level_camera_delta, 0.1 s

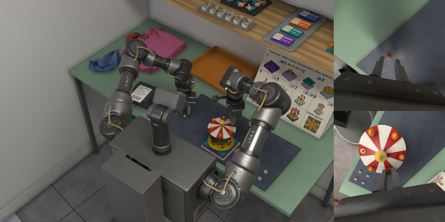R 230 1398 1303, 0 100 0, -12 0 99, 13. L 18 1517 1487, 0 100 0, 100 0 -8, 30. Base. Camera 1566, -3 71 70, 100 5 0

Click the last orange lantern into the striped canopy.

R500511500500500500487 L499519499500500500500 B500500500
